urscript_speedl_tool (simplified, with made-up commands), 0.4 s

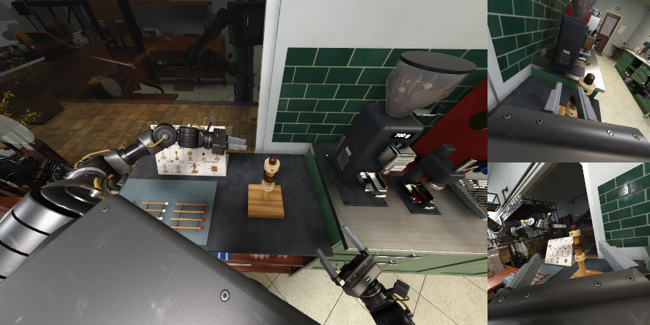R 267 519 144, -52 -24 82, 85 0 53, 110. L -3 442 485, 96 25 8, 10 -7 -99, 27. Base. Camera 1611, 0 75 66, 100 0 0

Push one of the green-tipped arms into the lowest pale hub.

right: speedl(in_tool([0.000, 0.000, 0.000, 0.00, 0.00, 0.00]), a=5)
right: rq_move(0)
left: speedl(in_tool([-0.162, -0.040, -0.205, 1.00, -0.16, -0.31]), a=5)
left: rq_move(192)
set_base([0.000, 0.000, 0.000])
